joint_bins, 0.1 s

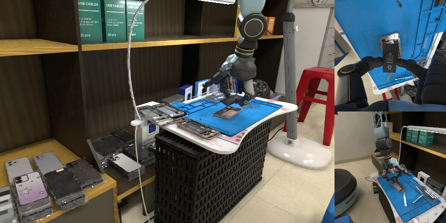R joints -18 78 -17 93 -65 -15 49, 761 54 72, 27 3 -96, 80 55 25, 30, tips 0 -29 158, 30 118 163, 0 25 160, -30 118 163. Torso joints 459. Camera -127 329 338, 94 -4 -34, -3 -100 3

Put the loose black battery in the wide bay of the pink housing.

132 128 132 125 105 131 143 47 128 128 128 128 128 128 128 128 128 128 128 128 128
